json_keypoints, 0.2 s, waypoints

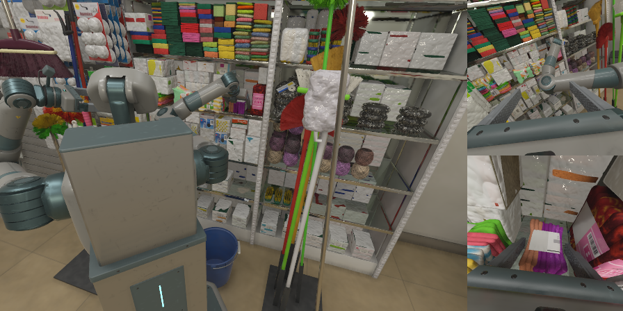R 585 -630 1008, 56 -55 -62, -70 -71 0, 103. L 426 16 1118, 31 -92 -22, -94 -28 -18, 128. Camera -538 21 1347, 78 -43 -46, -47 -88 4
{"right": {"points": [517.6, -563.1, 1082.1, 628.1, -586.1, 1008.3, 541.4, -673.3, 1008.1]}, "left": {"points": [388.7, 126.4, 1144.3, 356.3, -4.8, 1104.2, 496.0, 35.9, 1131.0]}}

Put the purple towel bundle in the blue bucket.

{"right": {"points": [524.0, -569.3, 1074.8, 634.7, -592.3, 1001.3, 548.2, -679.6, 1001.0]}, "left": {"points": [388.7, 126.3, 1144.0, 356.3, -4.9, 1104.0, 496.0, 35.8, 1130.8]}}
